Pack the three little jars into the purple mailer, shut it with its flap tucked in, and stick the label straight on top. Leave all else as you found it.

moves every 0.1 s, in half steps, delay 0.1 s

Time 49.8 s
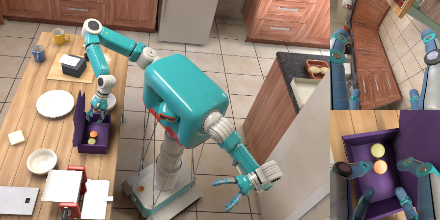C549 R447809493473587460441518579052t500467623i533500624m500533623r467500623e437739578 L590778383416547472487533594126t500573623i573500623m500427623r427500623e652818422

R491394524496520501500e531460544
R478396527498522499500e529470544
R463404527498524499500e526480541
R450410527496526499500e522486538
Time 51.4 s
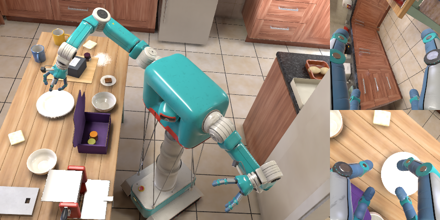C549 R392786519459589479507525596052t500467623i533500624m500533623r467500623e444737596 L591778383416547472487533594126t500573623i573500623m500427623r427500623e652818422

R445584524497510495500
R451580523497508495500
R470550516497504497500
R492516506498502499500
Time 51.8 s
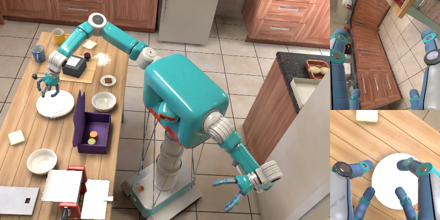C549 R380804525461590481515526595052t500467623i533500624m500533623r467500623e440743594 L590778383416547472487533594126t500573623i573500623m500427623r427500623e652818422

hold
hold
hold
B500500493
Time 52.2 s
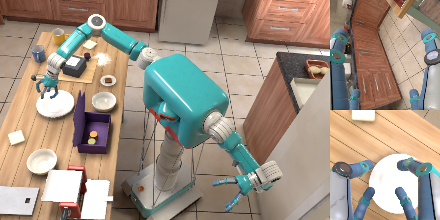C549 R379807526462590481516527595052t500467623i533500624m500533623r467500623e440744594 L591778383416547472487533594126t500573623i573500623m500427623r427500623e652818422

B499500482
R502496501 B498500468
R503496505 L501498502 B498499455
R501498504 B497498445
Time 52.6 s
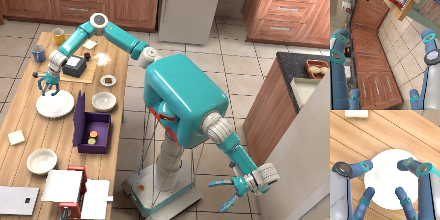C549 R380807534461590483521527594052t500467623i533500624m500533623r467500623e444744599 L585778381415547476492533594126t500573623i573500623m500427623r427500623e648818418

L496498499 B496498436
L500498500 B496497428
R503496503 B497495424
L498498501 B496494420
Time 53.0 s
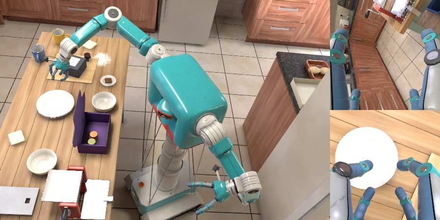C549 R387807565458590490536527589052t500467623i533500624m500533623r467500623e462744618 L563778378412547491508533594126t500573623i573500623m500427623r427500623e631818404

B496493419
B496491422
B496489431
B495488440
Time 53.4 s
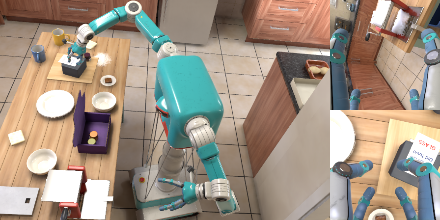C549 R404806602457590499555527579052t500467623i533500624m500533623r467500623e488744637 L533778381413547511529533590126t500573623i573500623m500427623r427500623e605818390

B495487447
R501496498 B495485458
B495483471
R499498498 L502498501 B496483483
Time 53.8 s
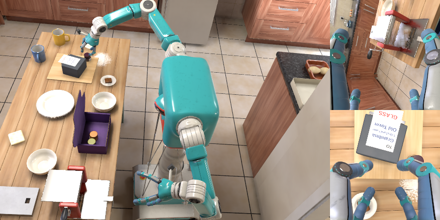C549 R418807623457590505566527570052t500467623i533500624m500533623r467500623e507744645 L514778385415547523542533585126t500573623i573500623m500427623r427500623e587818384

R501496498
R501496498
L504496499
hold
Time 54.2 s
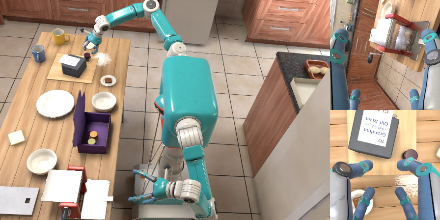C549 R421807626457590506568527568052t500467623i533500624m500533623r467500623e510744646 L511779386416547525544533584126t500573623i573500623m500427623r427500623e584818383

hold
hold
hold
hold
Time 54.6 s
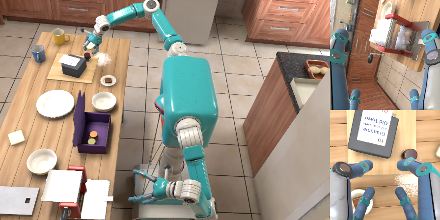C549 R421807626458590507568527568052t500467623i533500624m500533623r467500623e511744646 L511778386416547526544533583126t500573623i573500623m500427623r427500623e584818383

hold
R495532526498510499500t500499500i502500500m500501500r499500500 B500500500
R489566553496522499500t500497500i504500500m500503500r497500500
R485582564496526499500
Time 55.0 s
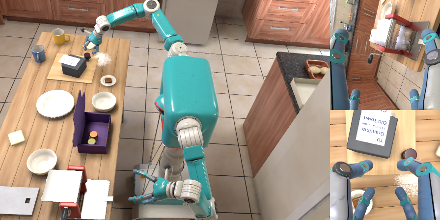C549 R421809628458590507570528566053t500467623i533500624m500533623r467500623e510745646 L511778386416547526544533583126t500573623i573500623m500427623r427500623e584818383

R487578559498524501500
R491570554498522501500
R493558546498516501500
R497534526498508501500
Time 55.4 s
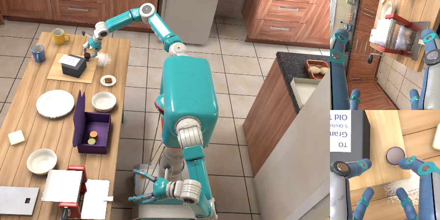C549 R418827641460591512581529551058t500464623i536500624m500536623r464500623e506753646 L511778386416547526544533583126t500573623i573500623m500427623r427500623e584818383

R500510508
hold
hold
hold
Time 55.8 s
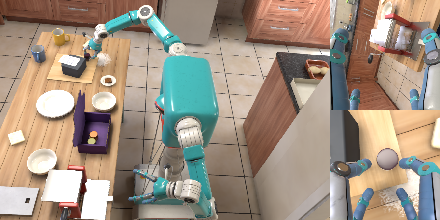C549 R417831645460591513583530548058t500464623i536500624m500536623r464500623e505755646 L511778386416547526544533583126t500573623i573500623m500427623r427500623e584818383

hold
R489518509
R477540516
R475546515
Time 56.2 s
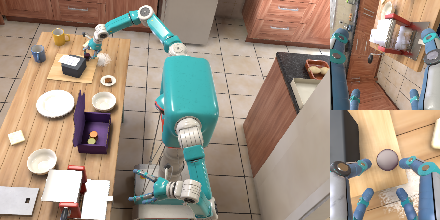C549 R416833645460591513583530548058t500464623i536500624m500536623r464500623e504757645 L511778386416547526544533583126t500573623i573500623m500427623r427500623e584818383

R478540510
R484538506
R486534504
R491520504
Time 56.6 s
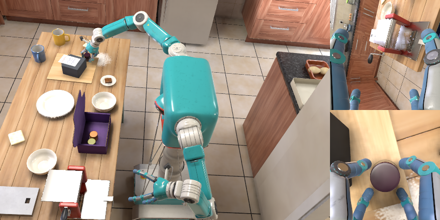C549 R411843648460591513583530548058t500464623i536500624m500536623r464500623e498764642 L511778386416547526544533583126t500573623i573500623m500427623r427500623e584818383

hold
hold
Rt500505500i495500500m500496501r503500501 Lt500496500i496500500m500504500r504500500
Ri494500500r504500501 Lt500488500i488500500m500512500r512500500
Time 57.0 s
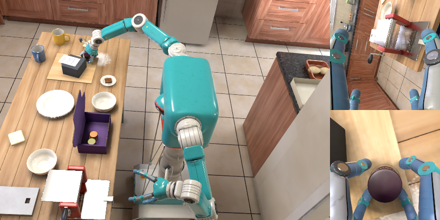C549 R410846648460591513583530548058t500464623i536500624m500535623r465500623e497766641 L511778386416547526544533583126t500573623i573500623m500427623r427500623e584818383

Rt500506500m500495500r505500500 Lt500488500i488500500m500512500r512500500
Rt500506500i494500500m500494500r505500500 Lt500498501i496500501m500504501r504500501
Rt500506500i494500500m500494500r506500500 Lt500503500i499500500m500501500r501500500
Rt500503500i494500500m500499500r501500500 Lt500501499i498500499m500502499r502500499
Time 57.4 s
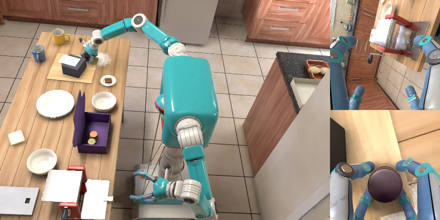C549 R410846648460591513583530548046t500471623i530500624m500531623r469500623e497766641 L511778386416547526544533583110t500562624i561500624m500439624r439500624e584818383

Rt500502499i498500499m500497499r502500499 Lt500498499
Rt500507497i492500497m500490497r509500497 Lt500496499
Rt500511496i486500495m500484495r516500495 Lt500494501i493500501m500507501r507500501
Rt500513495i482500493m500480493r519500493 Lt500498500i501500500m500499500r499500500
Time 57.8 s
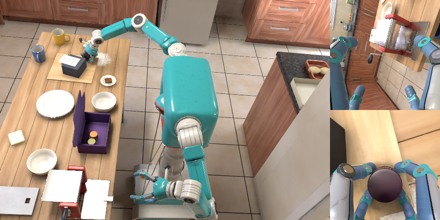C549 R410846648460591513583530548043t500473623i528500623m500530623r470500623e497766641 L511778386416547526544533583107t500561623i559500623m500441623r441500623e584818383

R502494501 L495500503501500498500
R506474502 L468508518509504490500i503500500m500497500r497500500
R508452502e512466508 L438516534518506480500
R510442501 L421520541522508475500
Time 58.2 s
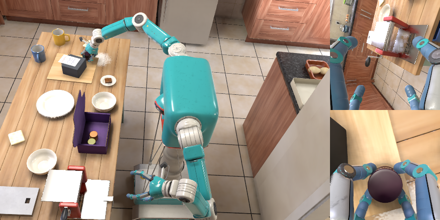C549 R411842649460591513583530548042t500473623i527500623m500529623r471500623e498765641 L506780389419550530547527584106t500560623i560500623m500440623r440500623e582817382

R515438498 L416522546522508473500
R525436485498492506500 L417520549522506473500
R537434465497484512500 L417518549522506473500
R546444443497482512500 L419516547522508475500
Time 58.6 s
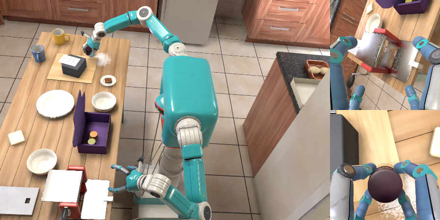C549 R415830646457589511580533551042t500474623i527500623m500529623r471500623e504756645 L488785400433560543555502583106t500560623i560500623m500440623r440500623e573809375

R551456425497484510500 L422516546522508475500
R550468415498486508500 L422514546522506475500
R547478410498486508500 L424512545522506475500
R543490404498488506500 L428510548522508475500
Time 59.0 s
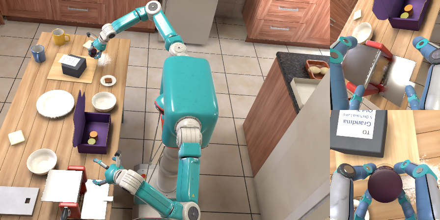C549 R425821629449586504570539559042t500474623i527500623m500529623r471500623e515750650 L471789411448563557558477578106t500560623i560500623m500440623r440500623e558799370

R534498404499490504500e492492493 L430508548522508475500
R527502400499490504500e475494484 L427508549522506475500
R524504399499492502500e464498479 L427508551522506473500
R522502398498494499500e457502475 L429508556522506473500
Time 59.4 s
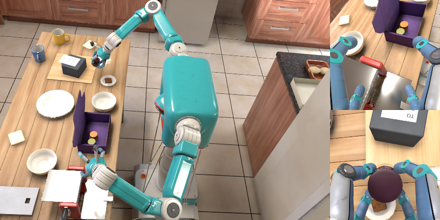C549 R432822607446584499564542564042t500474623i527500623m500529623r471500623e514748649 L455792422464562570555453570106t500560623i560500623m500440623r440500623e539794371

R520500395499494498500e449500466 L428508562522506475500
R519498399501496498500e443502458 L429510565520506475500
R520494397501496498500e441498452 L428510568521506473500
R521490400501498498500 L430508569522506475500
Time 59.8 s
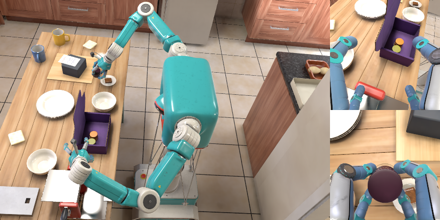C549 R436822585447585497562541567042t500474623i527500623m500529623r471500623e503748642 L440794435481556581546432558106t500560623i560500623m500440623r440500623e517795381

R522490398502498499500 L432508570522506475500
R522490398503498497500 L434508568520506475500
R520490397501498496500e444494421 L439508567520506475500
R518490397501498496500e448492414 L445506561520504475500
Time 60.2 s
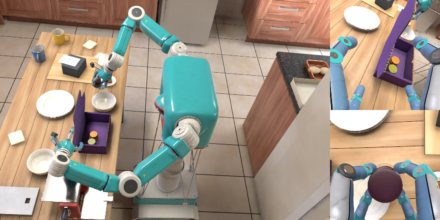C549 R440821562449586498562539568042t500474623i527500623m500529623r471500623e490748629 L425796451496544590533416543106t500560623i560500623m500440623r440500623e498794397

R518490397501500496500e453496411 L456506552517504478500
R518492397501500496500e458500408 L476502531510502486500
R515494398501500496500m499481493e464502402 L495498511
R514496396501498496500m499481493
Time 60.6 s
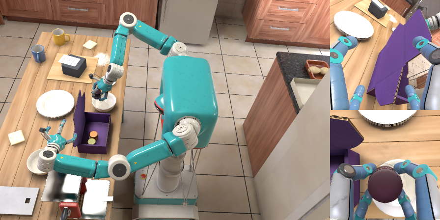C549 R443820540451587498563536569042t500474623i527500623m500529623r471500623e480747610 L417797460504535594522408533106t500560623i560500623m500440623r440500623e487789412

R512500395501498496500m499481493
R506506402502500494500m499481493
R500508408502498494500m499481493r517501494
R499508416502498494500i484501494m499481493r517501494
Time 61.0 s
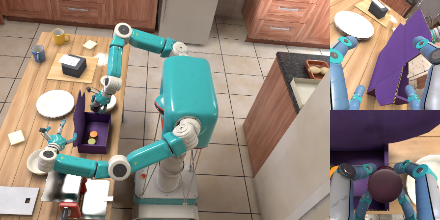C549 R444821517455589499564533569042t500474623i527500623m500529623r471500623e474749588 L417797460503535594522408533106t500560623i560500623m500440623r440500623e487789412

R501508427502498494500i484501494m499481493r518501494
R500504458i484501494m499481493r518501494
Ri484501494m499481493r517501494
Ri484501494m498481493r517501494
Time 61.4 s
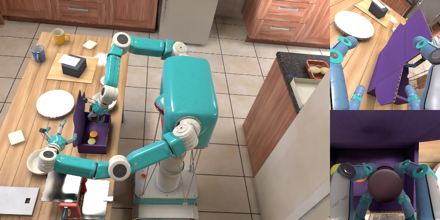C549 R444823505458591500564530571042t500474623i527500623m500529623r471500623e474754574 L417797460503535594522408533106t500560623i560500623m500440623r440500623e487789412

Ri484501494m498481493r517501494
Ri484501494m498481493r517501494
Ri484501494m498481493r518501494
Ri484501494m498481493r518501494 L502496501
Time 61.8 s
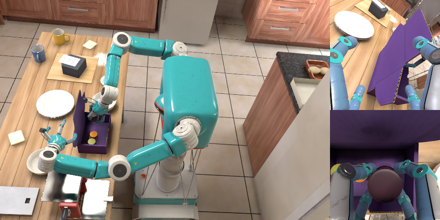C549 R444823505458591500564530571042t500474623i527500623m500529623r471500623e474753574 L417797460503535594522408533106t500560623i560500623m500440623r440500623e487789412

Ri484501494m498481493r517501494 L504494501
Ri484501493m498481492r518501493
Ri484501493m498481492r518501493
Ri484501494m498481493r518501494
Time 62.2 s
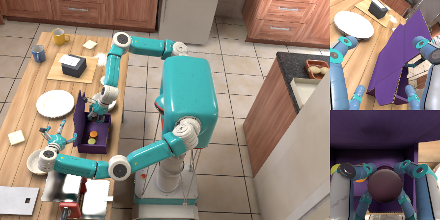C549 R444823505458591500564530571042t500473623i527500623m500529623r471500623e474754574 L417797460503535594522408533106t500560623i560500623m500440623r440500623e487789412

Ri484501494m498481493r518501494
R500508500i484501494m498481493r518501493
R494530498502500501500i484501494m498481493r518501493
R494548498i484501494m498481493r518501493
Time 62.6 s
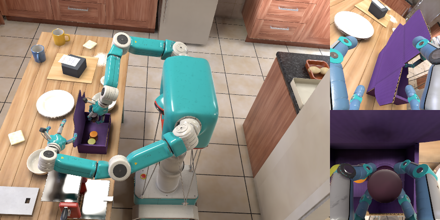C549 R443825505458591500564530571042t500473623i527500623m500529623r471500623e474754574 L417797460503535594522408533106t500560623i560500623m500440623r440500623e487789412

R498552499i484501494m498481493r518501493
R502552501i484501494m498481493r518501493e498528491
R504550501i484501494m498481493r518501493e500524487
R502544501i484501494m498481493r518501493e498528491 Le499500502
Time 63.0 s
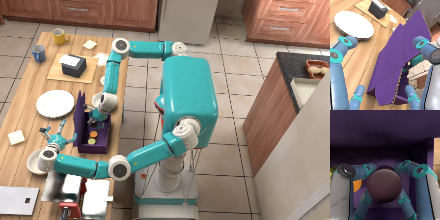C549 R442837505458591500564529571042t500473623i527500623m500529623r471500623e473761571 L417797460503535594522408534106t500560623i560500623m500440623r440500623e487789412

R502538499i484501494m498481493r518501493
R502532501i484501494m498481493r518501493
R502524501i484501494m498481493r518501493
R502514501i484501494m498481493r518501493
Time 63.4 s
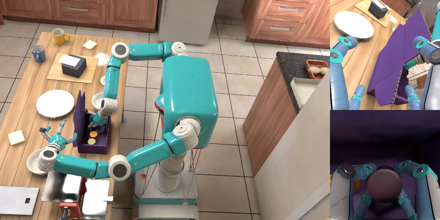C549 R442846505458591501564529571042t500473623i527500623m500529623r471500623e473766570 L417797460503535594522408533106t500560623i560500623m500440623r440500623e487789412

Ri484501494m498481493r518501493
R502498501i484501494m498481493r518501493
Ri484501494m498481493r518501493
Ri484501494m498481493r518501493
Rt500506498i492501497m499490497r509501497
R502494501t500501500i499500500m500499500r501500500
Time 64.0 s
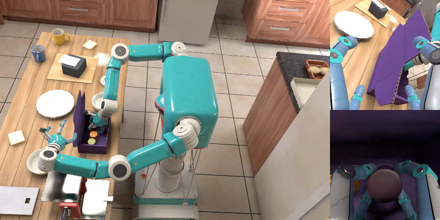C549 R442847505458591500564529571042t500473623i527500623m500529623r471500623e473768569 L417797460503535594522408533106t500560623i560500623m500440623r440500623e487789412

R502476501t500498500i501500500m500501500r499500500
R502442501t500497500i502500500m500502500r498500500
R502420499t500496500i504500500m500503500r497500500
R502416499t500492500i508500500m500508500r492500500
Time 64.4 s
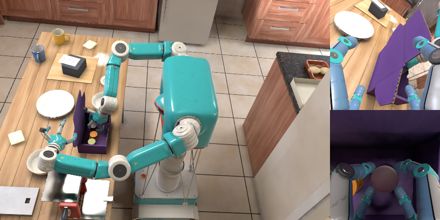C549 R442839505458591500564530571047t500471623i529500623m500531624r469500623e473764571 L417797460503535594522408533106t500560623i560500623m500440623r440500623e487789412

R505422504494494498500t500485500i516500500m500515500r485500500
R509434513485486495500t500479500i522500500m500521500r479500500
R518438524479478494500t500477500i524500500m500522500r478500500
R526434533476474495500m500515499
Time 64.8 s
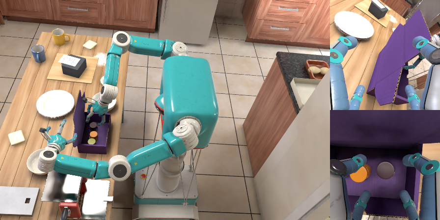C549 R444824506460591491560534573083t500452624i547500624m500548624r452500624e473755578 L417797460503535594522408533106t500560623i560500623m500440623r440500623e487789412

R528428539476474495500m500508499r492500499e514468600
R524424545476474495500
R519422549476474497500
R512428551477474500500
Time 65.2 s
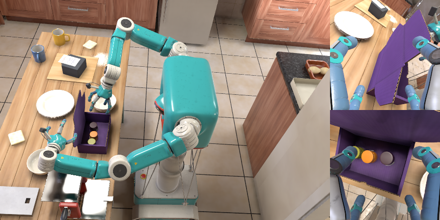C549 R449808515467588467545546577105t500440624i559500623m500559623r441500623e476749600 L417797460503535594522408533106t500560623i560500623m500440623r440500623e487789412

R500434550477474501500
R486440546476474503500
R473452542476474503500
R462460537476474505500
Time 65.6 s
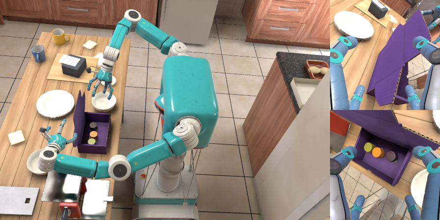C549 R448795525474580446529560575106t500440624i560500623m500559623r440500623e484749620 L417797460503535594522408533106t500560623i560500623m500440623r440500623e487789412

R455468533477474508500
R450478529476474510500
R448486522476474510500
R445492517476474512500
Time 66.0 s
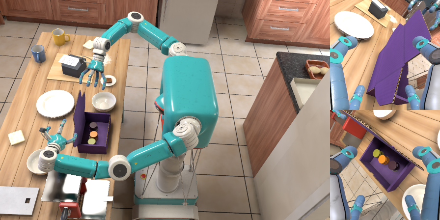C549 R438789532482568429512574567106t500440624i560500623m500559623r440500623e488757629 L417797460503535594522408533106t500560623i560500623m500440623r440500623e487789412

R447498511477476514500
R452504509477476514500
R460510503475476514500
R464518494475478514500
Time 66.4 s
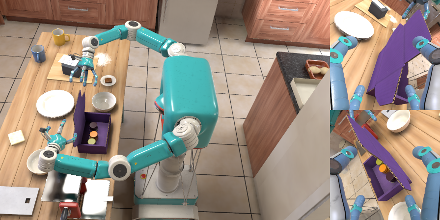C549 R426789534491553415493584553106t500440624i560500623m500559623r440500623e485770627 L417797460503535594522408533106t500560623i560500623m500440623r440500623e487789412

R463526485477478514500
R459538476478478510500
R469534476481484507500
R487516488
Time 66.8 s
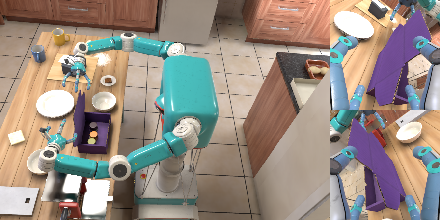C549 R418796530502537407479591536106t500440624i560500623m500559623r440500623e481783616 L417797460503535594522408534106t500560623i560500623m500440623r440500623e487789412

hold
R504496501
hold
R502502486497502503500 L504502514505500504500
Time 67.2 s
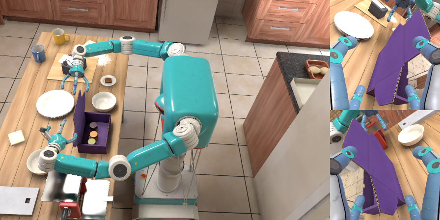C549 R417797529503535406477591534106t500440624i560500623m500559623r440500623e480786613 L417797460503535594522408533106t500560623i560500623m500440623r440500623e487789412

R505510462487504509500 L511510541514496510500
R508512452482504518500 L513510548516496517500
R505506462484502525500 L508506536514500525500
R500498477489498530500 L503498524509504532500
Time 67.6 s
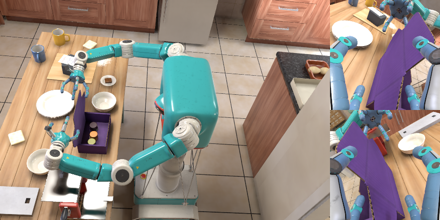C549 R418799522498527404469591526106t500440624i560500623m500559623r440500623e480791611 L419799467498527596531408526106t500560623i560500623m500440623r440500623e490797411

R498496487492496533500 L501498517507506533500
R501494490496496536500 L501494511504506535500
R504492493496496534500 L505492506504504535500
R509490496498498535500 L510490503502502536500
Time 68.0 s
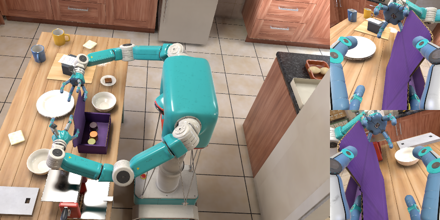C549 R417799518495521402446582521106t500440624i560500623m500559623r440500623e481796609 L419798471496521598554418520106t500560623i560500623m500440623r440500623e491801413

R515488500499500537500 L512488501499500537500
R516488501499502537500 L515490500499498537500
R516492501499502537500e514512523 L515494498500496535500
R516496503500504535500 L515498498500496535500r502500500
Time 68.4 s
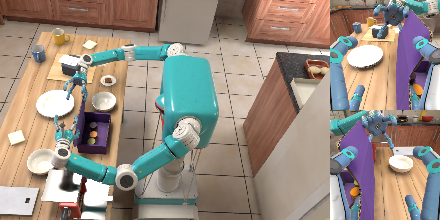C549 R420796518489519402426565520105t500441624i560500623m500559623r439500623e483799612 L421796471490518598574435520106t500560623i560500623m500440623r438500623e495806411

R516502503500506535500t500499499 L515500498499496537500r503500500
R516506503498508537500r503500501 L515504498501494538500
R515510505498510537500 L516512496502490536500
R515518505501508534500 L516520496499492533500r502500500
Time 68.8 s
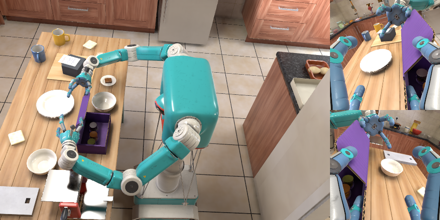C549 R423797519480514403413544524106t500440623i560500623m500559623r440500623e487803616 L425796470481513597587456523106t500560623i560500623m500440623r440500623e500813408

R513526504505504526500 L513526498494496527500
R510522503514504517500r501500500 L509522496485496516500
R507512504527506506500 L506512493474494505500
R507502506534506497500t500502501r499500500 L504500493467492499500r499500501
